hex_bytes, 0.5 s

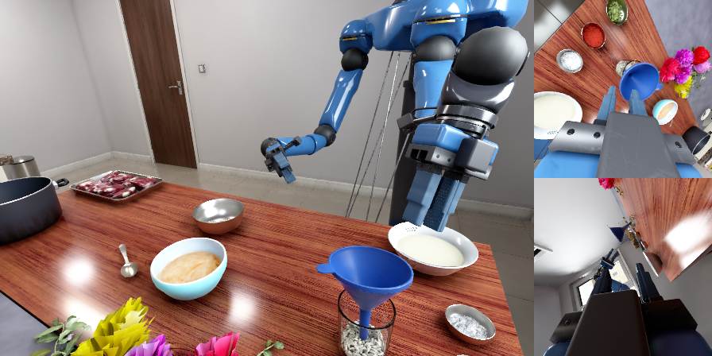R 43 294 777, 21 6 -98, 36 92 13, 45. L 210 211 341, -35 91 -23, -91 -38 -12, 26. Camera 422, -2 37 93, 100 6 0

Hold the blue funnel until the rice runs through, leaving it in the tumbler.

done
